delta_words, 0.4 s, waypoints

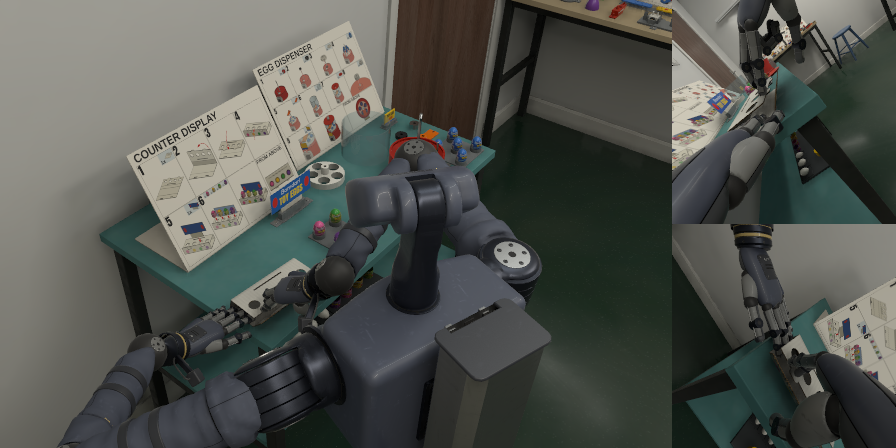R -73 1070 994, 11 96 25, -92 0 40, 66, tips 15 35 124, 24 119 118, 4 114 124, -9 34 65, -20 34 60. L -230 1161 964, 21 94 27, -59 34 -73, 30, tips 55 -104 74, 27 -143 97, 4 -154 101, -18 -145 97, -40 -123 85. Base. Camera 1914, 1 64 77, 100 -1 0

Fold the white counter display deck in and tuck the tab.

R right 6 down 1 near 7 tipaway 0 close 2t500500500i501500500m500497501r500500499l501500500 L left 4 down 22 near 8 tipnear 6 tipleft 2 close 15t500500500i499511510m499528522r500509510l500499499 B500500500
